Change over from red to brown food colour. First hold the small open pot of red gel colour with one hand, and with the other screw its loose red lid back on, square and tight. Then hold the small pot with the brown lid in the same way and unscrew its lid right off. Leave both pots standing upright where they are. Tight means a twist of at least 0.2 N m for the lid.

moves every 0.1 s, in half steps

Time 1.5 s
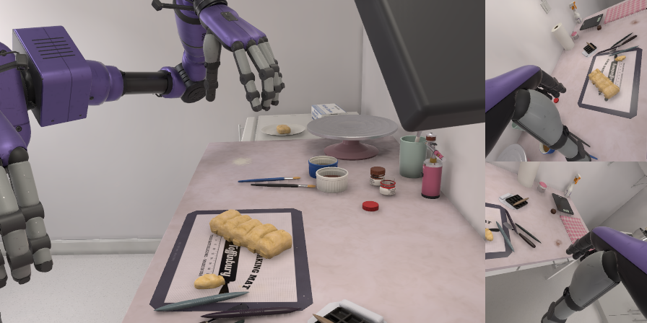C519 R408576407500600500566500425168t526482716i537682718m507683719r478684713l451681680e293509354 L491555549500600501434500575168t526519716i537318718m507317719r478316713l451319680e446560665

R498498502 L498500502
Ri499500500m500497500 L498498502
Ri496500500m500466497r500482502l500496502
Ri493500499m501423474r501428488l503461511
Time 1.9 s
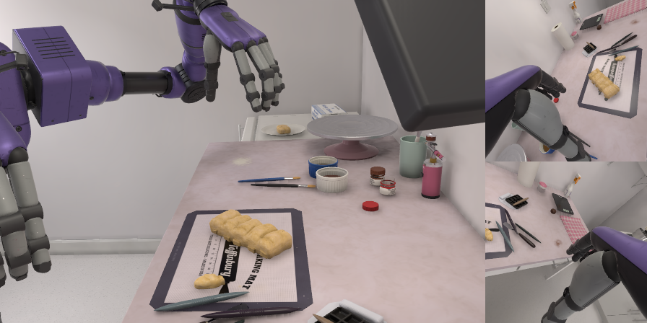C519 R408576407500600500566500425163t526482716i534682718m507659718r478670714l451677682e293509354 L491555549500600501434500575168t526519716i537318718m507317719r478316713l451319680e446560665

Ri492500499m503407433r503398448l510407492
Ri494501499m503436426r504416408l513396443
Rm503475450r503464422l508437421
Ri499500500m501494481r501494460l502485440
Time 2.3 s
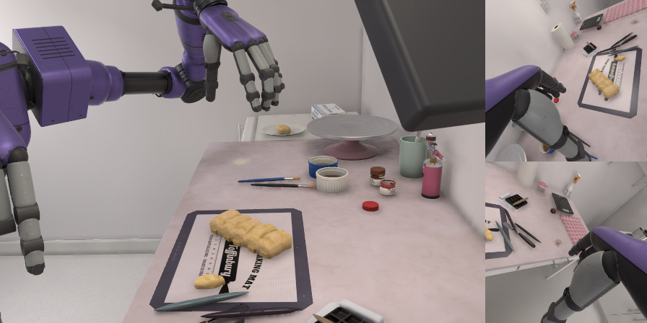C519 R408576407500600500566500425122t526481716i527683717m511577639r482570621l463565620e293509354 L491555549500600501434500575168t526519716i537318718m507317719r478316713l451319680e446560665

Rm501499489l500501479
Rm500500492r501500497l502500496
Rl501500497
Rr500501499l501500497
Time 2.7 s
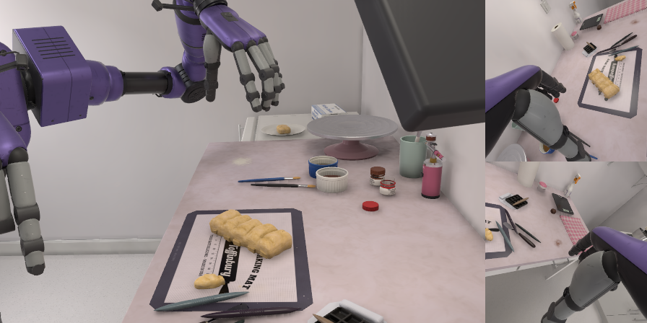C519 R408576407500600500566500425122t526481716i527683717m511576630r483570616l463567608e293509354 L491555549500600501434500575168t526519716i537318718m507317719r478316713l451319680e446560665

Rl501501497
Rl501501498 Lm500501500
Rl500501498 Li497500500m500521501r500511502l500502501
Li493500500m501575477r500556495l503531511
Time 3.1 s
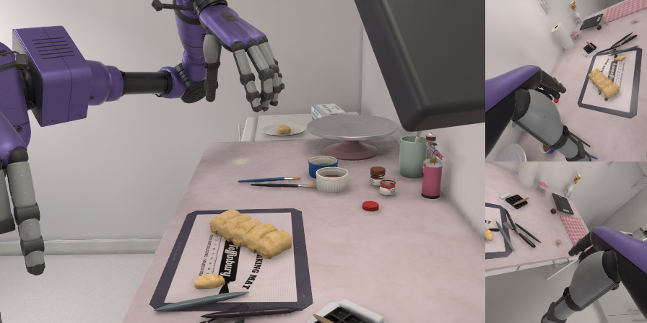C519 R408576407500600500566500425122t526481716i527683717m511576630r483570616l463568605e293509354 L491555548500600501434500575167t526518716i535318718m507333720r478325714l451322681e446560665

Li491500499m503598435r503605452l509584499
Lm503573423r504591417l512606454
Li497499500m503528446r504547421l508571416
Li499500500m501506479r502509460l504523436
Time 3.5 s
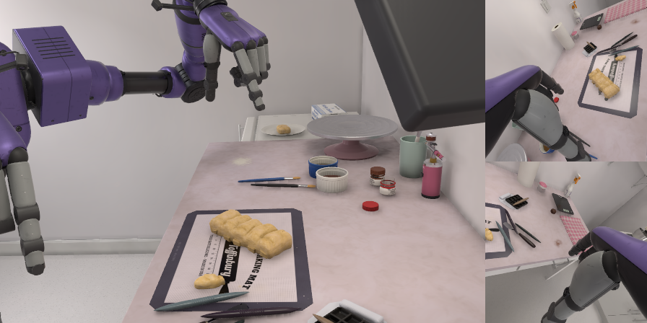C519 R408576407500600500566500425122t526481716i527683717m511576630r483570616l463568605e293509354 L491555549500600501434500575122t526519716i527317717m511424639r482430628l462435620e446560665

Lm500501490r501501489l500497472
Lm500500492r501500496l500498493
Lr500500496l500499495
Lr500499493l501500496
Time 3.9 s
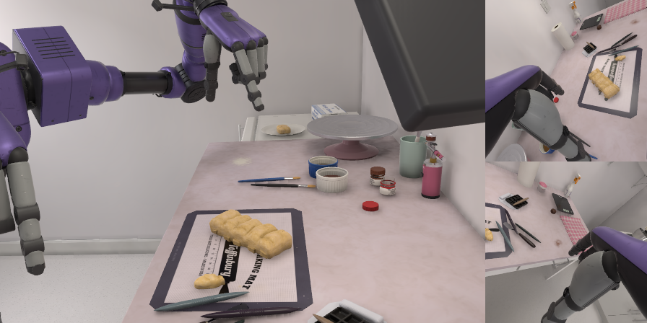C519 R408576407500600500566500425122t526481716i527683717m511576630r483570616l463568605e293509354 L491555549500600501434500575120t526519716i527320718m511424630r483431620l462431606e446560665

hold
hold
R510498514t500504501i500489502 L510500500t500496501i500505501
R522498526500500498500t500512501i500481502 L525504496t500488502i500513501
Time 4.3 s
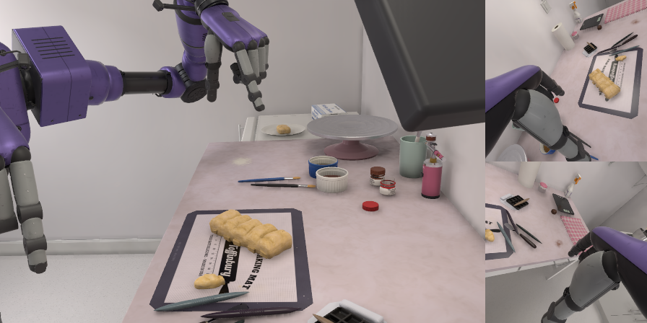C519 R409576408500600500566500425115t526484717i527675719m511576630r483570616l463568605e294509354 L492556548500600501434500575114t527516717i527327720m511424630r483430616l463431604e446560665

R532500536503498494500t500511501i500483501 L538510495500498498500t500488501i500512500
R537500541508498491500t500513500i500488500 L545514496t500487500
R542498546511498486500t500512500i500488500e518530503 L550514493501498496500t499490500i499508499
R547498553516496481500t500513500i500487500 L559516490501496494500t499488500i499512500
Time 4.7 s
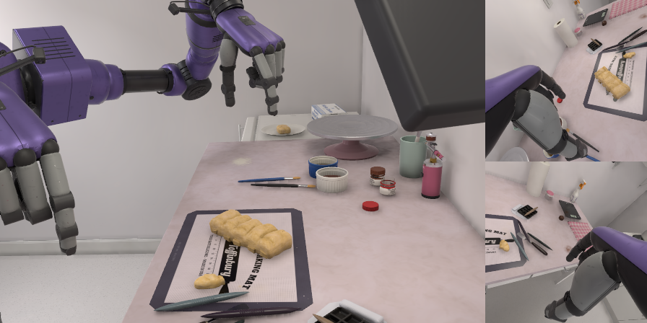C519 R419577418507600507567500426087t527502718i527655719m511576630r483570616l463568605e299512358 L503559546500600502433498574091t526499718i526340719m511424630r483430616l463431604e448558664

R551500556518496479500t500513500i500488500 L561520491501494494500t500488500i500513500
R551502552518496477500t500512500i500487500 L563520489501494494500t500489500i500512500
R549502552521496475500t500512500i500488500e502562488 L561518489501494492500t500490500i500512500
R547502553523494474500t500511500i500488500e498568487 L561518491502494490500t500490500i500512500
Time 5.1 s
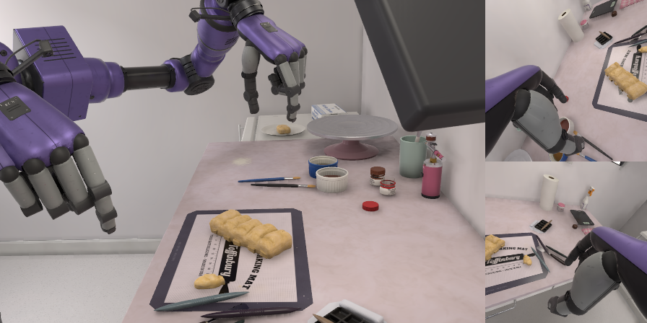C519 R431577431521596521570500428064t527517718i527638719m511576630r483570616l463568605e303520358 L518564544501600505430497572068t526485718i526357719m511424630r483430616l463431604e451553661

R547502553525494472500t500511500i500488500e495578485 L560518493500494490500t500490500i500512500
R549502554528494471500t500510500i500489500e494584487 L561520491500494490500t500490500i500512500
R549506552528494471500t500510500i500495500 L561522491502492490500t500490500i500512500
R549506552528496471500t499510500i499497500 L561520491502492490500t500490500i500505500
